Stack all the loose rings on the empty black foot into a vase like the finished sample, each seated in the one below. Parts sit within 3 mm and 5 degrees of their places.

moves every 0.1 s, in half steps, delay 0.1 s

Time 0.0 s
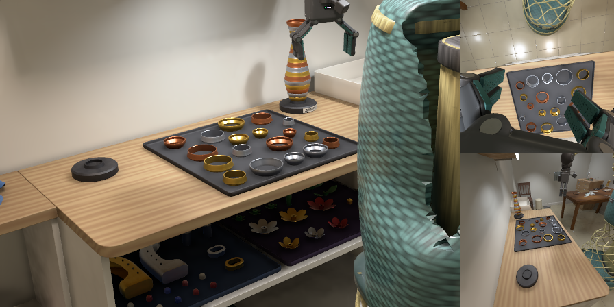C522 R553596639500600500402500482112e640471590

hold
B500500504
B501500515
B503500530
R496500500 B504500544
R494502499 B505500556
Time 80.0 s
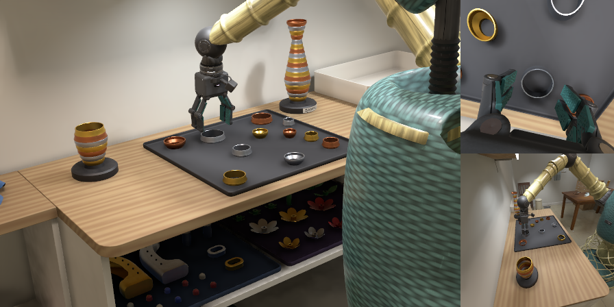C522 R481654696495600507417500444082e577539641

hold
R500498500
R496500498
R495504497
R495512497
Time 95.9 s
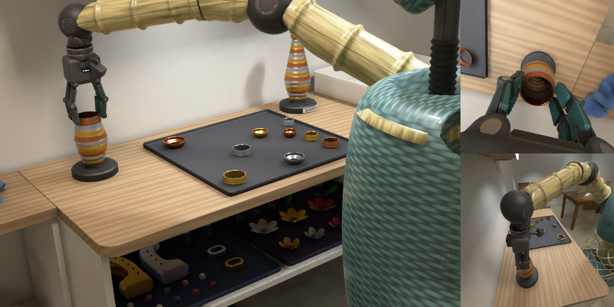C522 R406626646496600507415500447059e522560605

R501506498499480502500
R498504499499488502500
R500502500500496500500
hold
R499502497500498500500
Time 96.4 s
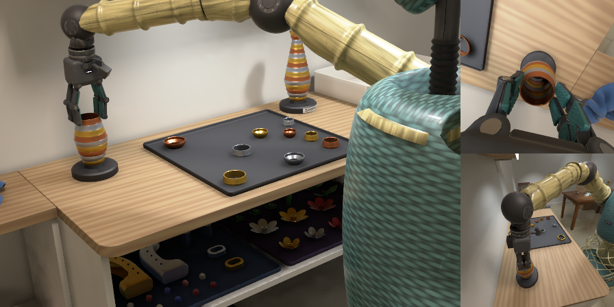C522 R406628647494600507423500436059e523560607

hold
hold
R500502500500500500516
hold
hold
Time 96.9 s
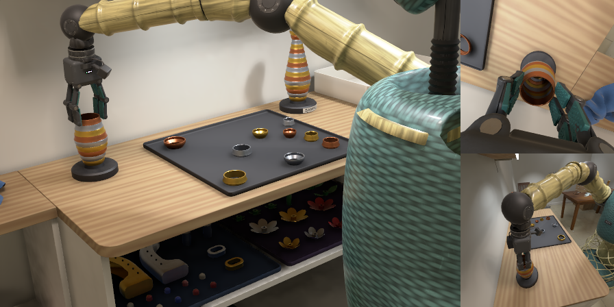C522 R406628646494600507424500436059e523560606

hold
R501496498
R507490490
R518482480
R541472468
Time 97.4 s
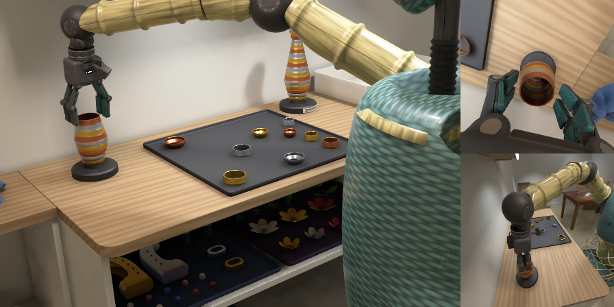C522 R407627645494600507423500436075e525556606

R563470463500502500497
R584480466e577404500
R598494473500502500500e586408505
R605502478498504499500
R606508476498504499500
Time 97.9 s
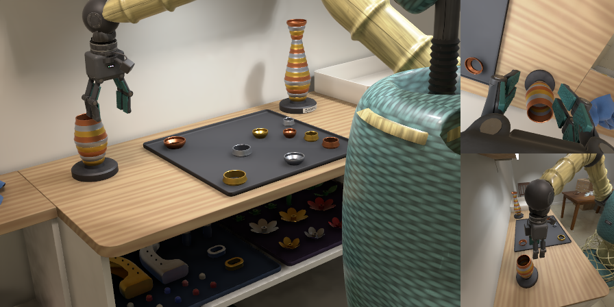C522 R424623638494600508423500437072e541536605

R603520477498504499500
R600532478499504497500
R598542479499504497497
R597546481499504497500e557464500
R595546480498504499500e552470502
